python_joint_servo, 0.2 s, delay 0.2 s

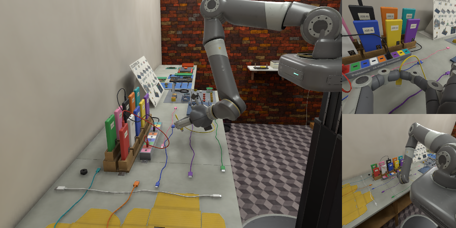R joints 32 76 22 129 57 -113 111, 541 -163 887, 71 -55 -44, -60 -80 3, 0, tips 0 -10 158, 30 126 155, 0 10 160, -30 126 156. Torso joints 914. Base. Camera 583 951 1338, 0 -94 -34, -100 1 -1
arm.servo_j([0.555, 1.325, 0.392, 2.253, 0.988, -1.970, 1.935])
arm.gripper.move(0.000)
arm.move_thumb(0.000, -0.010, 0.158)
arm.move_index(0.030, 0.126, 0.155)
arm.move_middle(0.000, 0.010, 0.160)
arm.move_ring(-0.030, 0.126, 0.156)
torso.move(0.914)
base.move(0.000, 0.000, 0.000)

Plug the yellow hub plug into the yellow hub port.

arm.servo_j([0.609, 1.389, 0.072, 2.056, 0.412, -2.082, 2.108])
arm.move_thumb(0.000, -0.004, 0.154)
arm.move_index(0.030, 0.126, 0.156)
arm.move_middle(0.000, 0.000, 0.154)
arm.move_ring(-0.030, 0.127, 0.155)
